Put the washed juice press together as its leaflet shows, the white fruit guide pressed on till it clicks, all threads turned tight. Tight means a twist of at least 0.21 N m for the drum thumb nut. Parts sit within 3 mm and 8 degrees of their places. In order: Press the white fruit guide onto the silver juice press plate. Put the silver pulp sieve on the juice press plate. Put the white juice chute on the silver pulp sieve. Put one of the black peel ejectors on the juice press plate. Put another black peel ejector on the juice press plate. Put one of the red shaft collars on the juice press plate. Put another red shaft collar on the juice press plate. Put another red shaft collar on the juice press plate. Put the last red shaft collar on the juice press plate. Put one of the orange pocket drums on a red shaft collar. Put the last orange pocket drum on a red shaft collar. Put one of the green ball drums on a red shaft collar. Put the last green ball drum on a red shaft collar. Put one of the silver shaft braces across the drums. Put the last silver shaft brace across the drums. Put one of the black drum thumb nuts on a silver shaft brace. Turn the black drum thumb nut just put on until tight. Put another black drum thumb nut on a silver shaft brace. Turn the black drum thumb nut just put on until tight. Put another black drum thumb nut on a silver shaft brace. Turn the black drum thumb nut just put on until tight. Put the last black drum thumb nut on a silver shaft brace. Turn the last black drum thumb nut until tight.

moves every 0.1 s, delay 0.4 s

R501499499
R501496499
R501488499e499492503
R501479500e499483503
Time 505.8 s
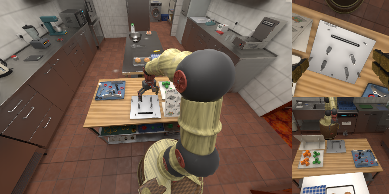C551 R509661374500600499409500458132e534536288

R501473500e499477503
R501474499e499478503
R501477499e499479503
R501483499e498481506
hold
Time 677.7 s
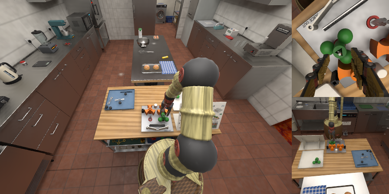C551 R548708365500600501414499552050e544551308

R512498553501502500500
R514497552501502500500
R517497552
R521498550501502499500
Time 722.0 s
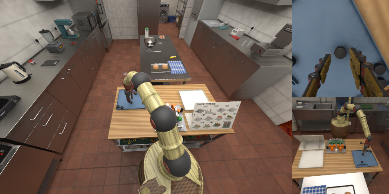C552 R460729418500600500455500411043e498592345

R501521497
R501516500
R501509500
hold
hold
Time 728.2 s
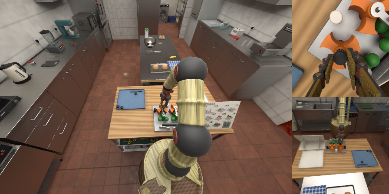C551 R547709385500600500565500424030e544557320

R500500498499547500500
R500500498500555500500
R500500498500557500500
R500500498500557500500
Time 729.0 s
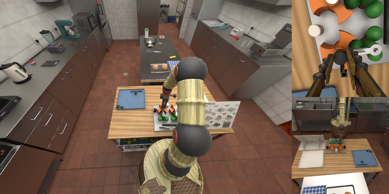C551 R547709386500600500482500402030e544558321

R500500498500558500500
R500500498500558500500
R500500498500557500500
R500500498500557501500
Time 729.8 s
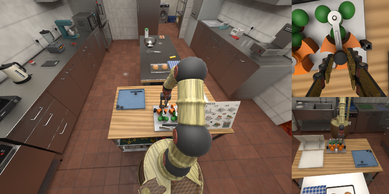C551 R547710386500600499402500519030e544558321

R500500498500557500500
R500500498500557500500
R500500498500558500500
R500500498500558500500
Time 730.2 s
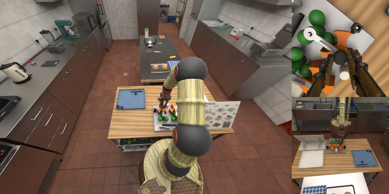C551 R547710386500600499444500583030e544558321

R500499498500558500500
R500499498500557500500
R500499498500557500500
R500499498500557500500
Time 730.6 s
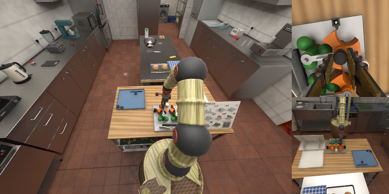C551 R547710386500600499520501598030e544558321

R500499498500553500500
R500499498500535500500
hold
hold
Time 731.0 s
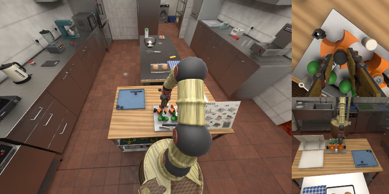C551 R547710385500600499584501555030e544558321

R500499498500500500500
hold
R500499498500500500510
R500499498500500500507
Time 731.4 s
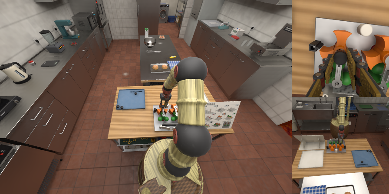C551 R547710385500600499599500517030e544558321

hold
R500499498500499500500
hold
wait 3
R500498499500488500500
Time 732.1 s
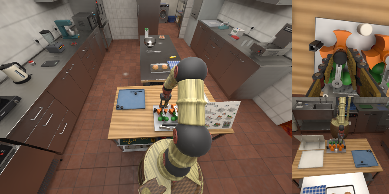C551 R547710385500600499599500517034e544558321

R500498499500467500500
R500498499500449500500
R499499499500442500500
R499499499500442500500
R499498498501442500500
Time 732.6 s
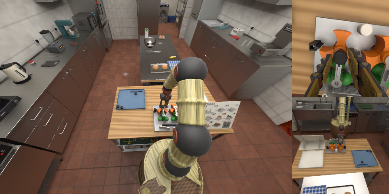C551 R547710385500600499598501522037e544558321

R500498498501442500500
R500498498500442500500
R500498499500442500500
R500498500500442500500
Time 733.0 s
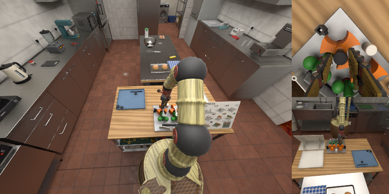C551 R547710385500600499557501582037e544558321

R500498499500442500500
R500498498500442500500
R500498498500442500500
R500499499500442500500
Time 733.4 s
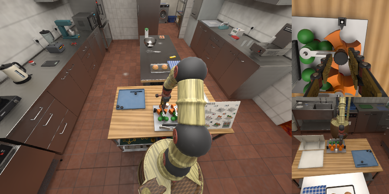C551 R547710385500600499480501598037e544558321

R499499499500442500500
R499499499500442500500
R500498499500441500500
R500498499500441500500
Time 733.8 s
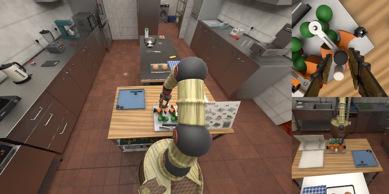C551 R547710385500600499415500553037e544558321

R500498499500442500500
R499499498501442500500
R500498498501442500500
R500498498500442500500
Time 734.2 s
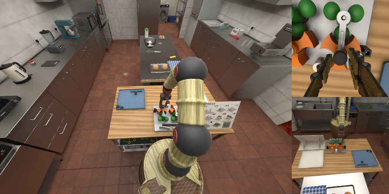C551 R547710385500600499403499475037e544558321

R500498499500442500500
R499499499500442500500
R499499499501442500500
R500498499501442500500
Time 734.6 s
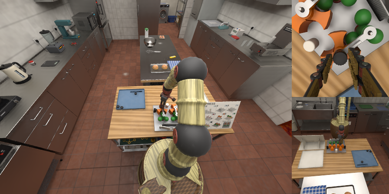C551 R547710385500600499451499413037e544558321

R500498498500442500500
R500498498500442500500
R499498499500454500500
R499498499500475500500
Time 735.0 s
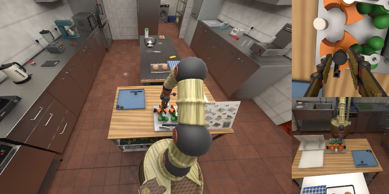C551 R547710385500600499529499404037e544558321

hold
hold
hold
R500499499501500500463
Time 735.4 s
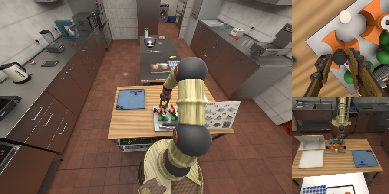C551 R547710385500600499587500451037e544558321

hold
hold
hold
hold
hold
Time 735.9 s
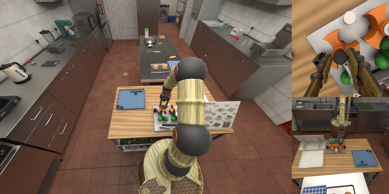C551 R547710385500600499590500457037e544558321

hold
hold
R500498498500513500500
R500498498500534500500
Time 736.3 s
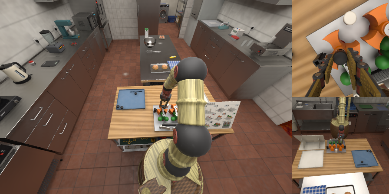C551 R547710385500600499590500457031e544558321

R500498498500551500500
R500498498500557500500
R500498498499558500500
R500498498499558500500
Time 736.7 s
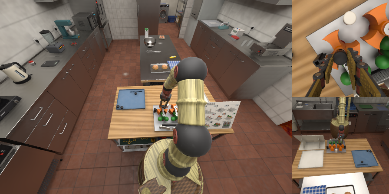C551 R547710385500600499588500452030e544558321

R500498498500558500500
R500498498500558500500
R500498498500558500500
R500498498500559500500
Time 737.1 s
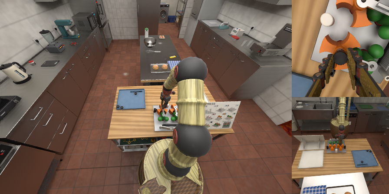C551 R547710385500600499532500405030e544558320

R500498498500559500500
R500498498500558500500
R500498498500558500500
R500498498500558500500
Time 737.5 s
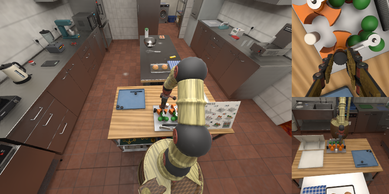C551 R547710385500600500454500411030e544558320

R500498498500558500500
R500498498500558500500
R500498498500558500500
R500498498500558500500
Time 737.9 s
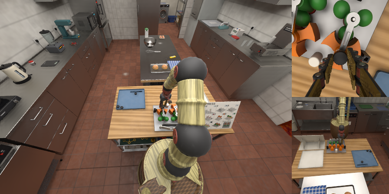C551 R547710385500600500404500472030e544558320

R500498498500558500500
R500498498500559500500
R500498498500559500500
R500498498500558500500
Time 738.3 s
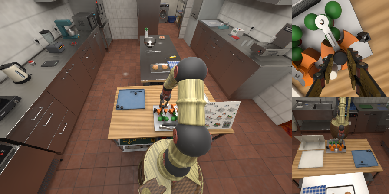C551 R547710385500600499413500550030e544558321

R500498498500558500500
R500498498500558500500
R500498498500558500500
R500498498500558500500
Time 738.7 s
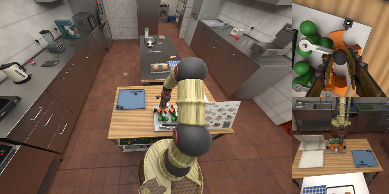C551 R547710385500600499477501597030e544558321

R500498498500559500500
R500498498500559500500
R500498498500546500500
R500498498500524500500
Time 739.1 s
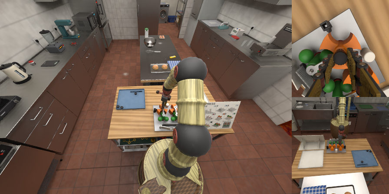C551 R547710385500600499554501584030e544558321

R500498499500507500500
hold
hold
R500498498500500500510
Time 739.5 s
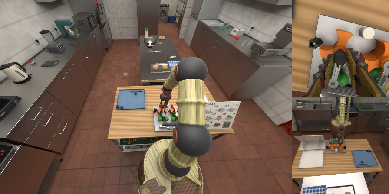C551 R547710385500600499597501523030e544558321

R500498498500500500507
hold
hold
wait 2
R499498500500488500500
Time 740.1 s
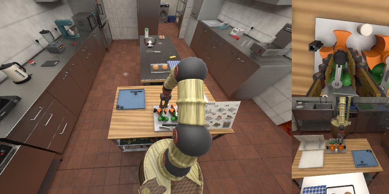C551 R547710385500600499599500517030e544558321

R499498500500466500500
R500498499500449500500
R500498498500443500500
R500498498500442500500
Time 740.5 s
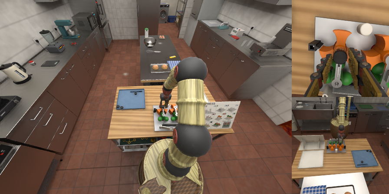C551 R547710385500600499599501517037e544558321

R499498499501442500500
R499498499501442500500
R500498499500442500500
R500498499500442500500
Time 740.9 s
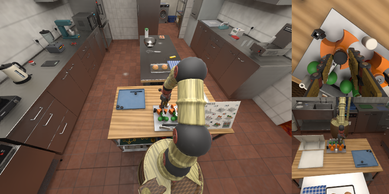C551 R547710385500600499572501569037e544558321

R500498499500442500500
R500498498500442500500
R500498498500441500500
R500498499500442500500
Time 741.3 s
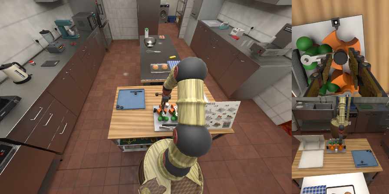C551 R547710385500600499500501600037e544558321

R500499499500442500500
R499499499500442500500
R499499498500442500500
R500498499500442500500
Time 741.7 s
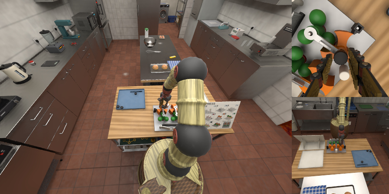C551 R547710385500600499428500569037e544558321

R500498499500442500500
R500498499501442500500
R499498498501442500500
R500498498500442500500
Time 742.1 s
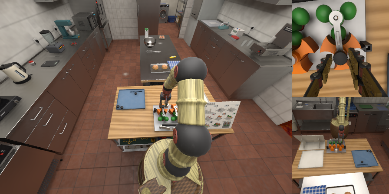C551 R547710385500600499400500495037e544558321

R500498499500441500500
R500499499500441500500
R499499499500442500500
R499498499500442500500
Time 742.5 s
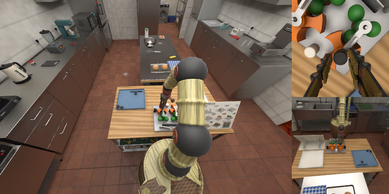C551 R547710385500600499434499425037e544558321

R499498499501442500500
R500498498501442500500
R500499498500442500500
R500498499500454500500
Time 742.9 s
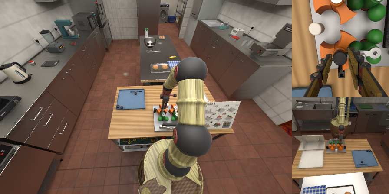C551 R547710385500600499510499400037e544558321

R500498499500476500500
R500498499500493500500
hold
hold
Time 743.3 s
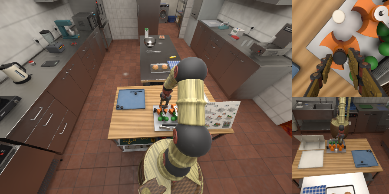C551 R547710385500600499579500438037e544558321

R499498498501500500463
hold
R499498498500500500500
hold
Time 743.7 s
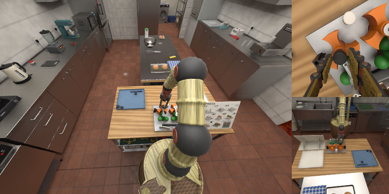C551 R547710385500600499590500457037e544558321

hold
hold
R501499499
hold
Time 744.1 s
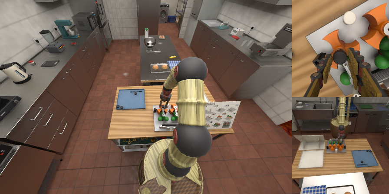C551 R547710385500600499590500457034e544558321

R501499499500504500500
R501499499500523500500
R501499499500543500500
R501499499500555500500
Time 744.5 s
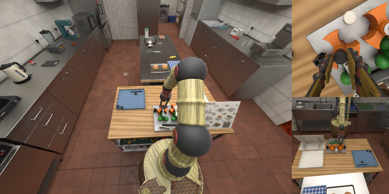C551 R547710385500600499590500457030e544558321

R501499499500559500500
R501499499500559500500
R501499498500559499500
R501499498500559500500
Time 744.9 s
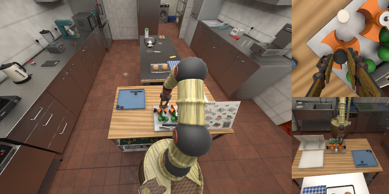C551 R547710385499600499574500433030e545558321

R501499498500559500500
R501499498500559500500
R501499498499559500500
R501499497499559500500
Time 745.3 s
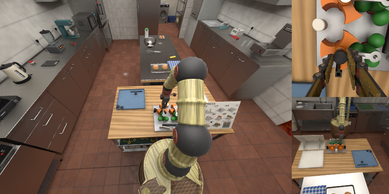C551 R547710385500600499503499400030e544558321

R501499497499559500500
R500499497499559500500
R500499497499559500500
R500499497500559500500
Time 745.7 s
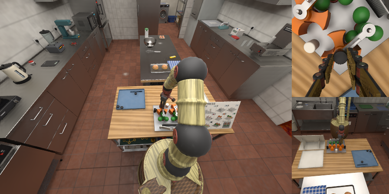C551 R547710386500600500430500429030e544558320

R500499497500559500500
R500499497500559501500
R499499497500559501500
R499499497500559501500
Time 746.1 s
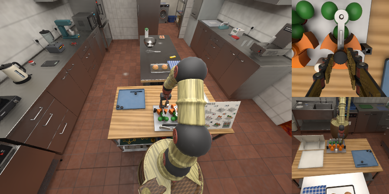C551 R547710385500600499400500502030e544558320

R499499498500559500500
R499499498500559500500
R499499498500558500500
R499499498500558500500
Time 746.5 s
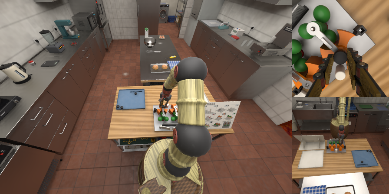C551 R547710385500600499432500574030e544558321

R499499498500558500500
R499499499500559500500
R499499499500558500500
R499499499500558500500
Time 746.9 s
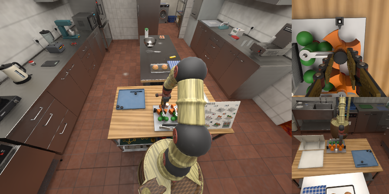C551 R547710385500600499507501600030e544558321

R499499499500555500500
R500499499500536500500
R500499499500515500500
hold
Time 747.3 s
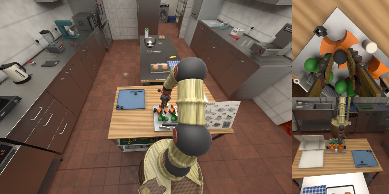C551 R547710385500600499577501564030e544558321

hold
R500499499500500500510
R500499499500500500507
hold
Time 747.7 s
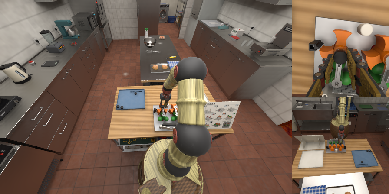C551 R547710385500600499599500517030e544558321

hold
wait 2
R500498498501496500500
R499498499501477500500
R499498499500457500500
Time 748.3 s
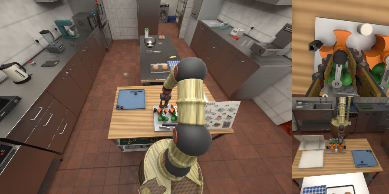C551 R547710385500600499599500517036e544558321

R499498499500445500500
R500498499500442500500
R500498498500442500500
R500497498500442500500
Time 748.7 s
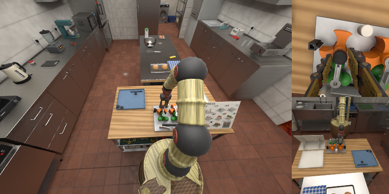C551 R547710385500600499596500528037e544558321

R500498498500442500500
R500498499500441500500
R500498499500442500500
R500498499500442500500
